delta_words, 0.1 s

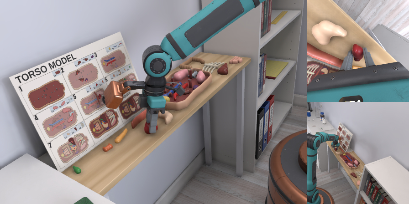R -76 522 815, -21 98 -6, 28 0 -96, 31. Camera 1292, -6 47 88, 99 13 0

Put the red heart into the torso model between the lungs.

R right 0 tipaway 0 close 2
